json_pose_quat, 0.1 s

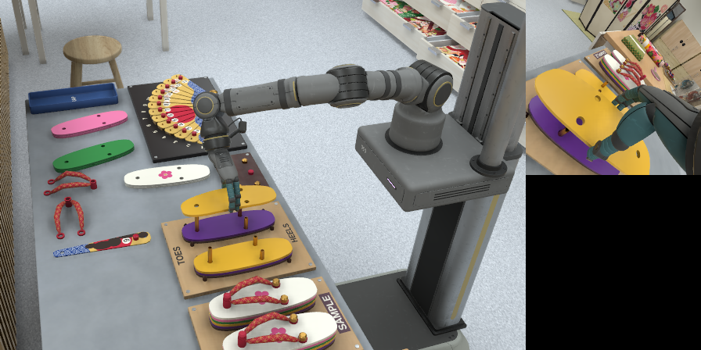R 577 61 100, -3 2 -100, -1 100 2, 75, tips 13 -6 104, 18 82 105, 3 82 105. Base. Camera 886 1118 984, -28 -75 -60, -95 31 5
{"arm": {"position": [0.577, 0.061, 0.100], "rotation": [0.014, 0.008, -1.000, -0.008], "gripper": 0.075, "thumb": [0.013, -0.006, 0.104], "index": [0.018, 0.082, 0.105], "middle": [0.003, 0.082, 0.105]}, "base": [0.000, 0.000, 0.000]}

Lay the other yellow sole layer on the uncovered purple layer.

{"arm": {"position": [0.577, 0.061, 0.085], "rotation": [0.013, 0.003, -1.000, -0.002], "gripper": 0.060, "thumb": [0.013, -0.002, 0.105], "index": [0.018, 0.079, 0.105]}}
